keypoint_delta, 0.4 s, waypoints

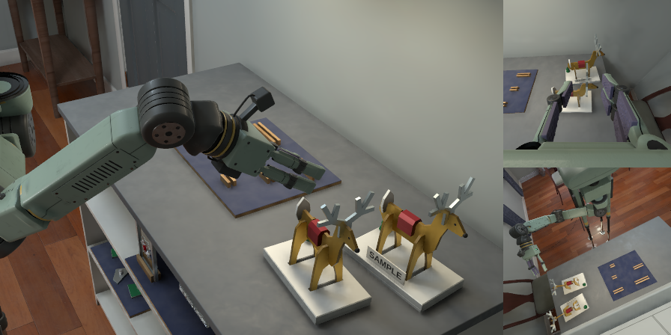R 76 520 798, 74 56 36, 43 0 -90, 50. Base. Camera 1677, 1 55 84, 100 -1 0

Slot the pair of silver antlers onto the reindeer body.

done
